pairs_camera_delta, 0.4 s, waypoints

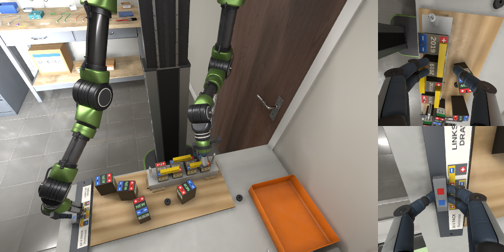R -481 375 822, 15 64 76, 95 -30 7, 15, tips 0 -16 144, 12 16 146, -12 16 146. L 47 149 868, -6 64 76, 27 75 -61, 46, tips 0 32 145, 12 -31 146, -12 -31 147. Base. Camera 901, 4 -68 -73

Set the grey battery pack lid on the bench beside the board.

R: position x=+1 y=+0 z=+1 rotation rx=+0.1 ry=-0.2 rz=+0.1 grip=-8 thumb thumb_x=+0 thumb_y=-1 thumb_z=+0 index index_x=+0 index_y=+1 index_z=+0 middle middle_x=+0 middle_y=+1 middle_z=+0 | L: position x=+1 y=+7 z=+8 grip=-10 thumb thumb_x=+0 thumb_y=-5 thumb_z=+0 index index_x=+0 index_y=+5 index_z=+0 middle middle_x=+0 middle_y=+5 middle_z=+0 | base forward=+0 left=+0 turn_left=+0.0
